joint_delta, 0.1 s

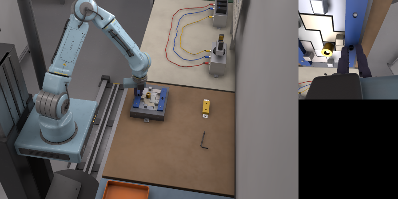R joints -79 42 -54 124 40 50 49, 382 259 913, 0 0 -100, -96 -28 0, 15. Torso joints 531. Base. Camera 611 -1035 2163, -10 71 -70, 99 16 2

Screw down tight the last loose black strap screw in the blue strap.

R544458577504457440286500 B500500500
